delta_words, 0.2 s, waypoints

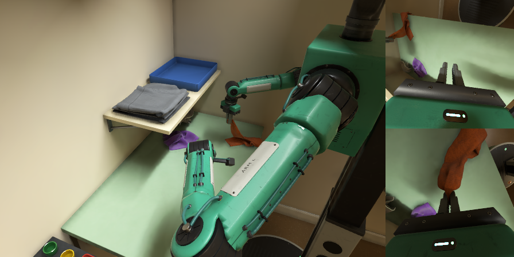R 225 791 1240, 1 100 0, 64 0 -77, 5. L 72 683 704, 19 87 46, -32 50 -80, 13. Base. Camera 953, 1 56 83, 100 -2 0

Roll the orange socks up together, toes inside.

R left 5 down 21 near 2 cw 5 open 1 L right 0 B500500500
